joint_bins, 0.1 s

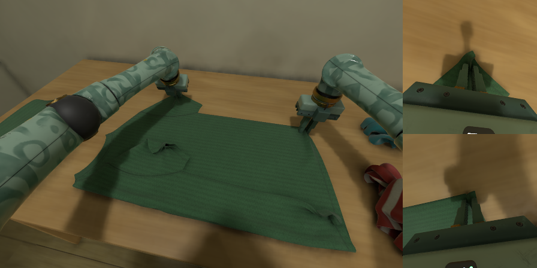R joints 89 22 -69 49 106 -112 61, 672 -240 814, 0 0 -100, -1 -100 0, 11. L joints 85 19 -63 46 72 -79 51, 771 238 817, 47 4 -88, 6 -100 -1, 10. Torso joints 214. Base. Head 12 48. Camera 198 16 1245, 66 14 -74, 21 -98 0

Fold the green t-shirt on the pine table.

128 127 128 128 128 128 128 13 129 127 128 125 129 127 126 12 128 128 128 128 128 128
